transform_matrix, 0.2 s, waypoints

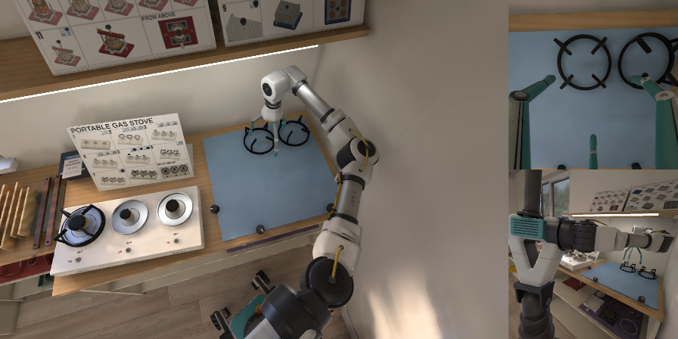R 585 -511 918, -1 1 -100, -82 -57 0, 167, tips 0 -90 200, 78 45 199, -78 45 200. Base. Head -39 60. Camera 133 -53 1765, 38 -31 -87, -63 -77 0
matrix: 0.567 -0.824 -0.006 0.585 -0.823 -0.567 0.014 -0.511 -0.015 -0.003 -1.000 0.918; gripper: 0.167; thumb: 0.000 -0.090 0.200; index: 0.078 0.045 0.199; middle: -0.078 0.045 0.200
base: 0.000 0.000 0.000
head: -0.688 1.051

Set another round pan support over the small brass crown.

matrix: 0.560 -0.828 -0.001 0.587 -0.828 -0.560 0.001 -0.624 -0.002 0.000 -1.000 0.904; index: 0.077 0.045 0.199
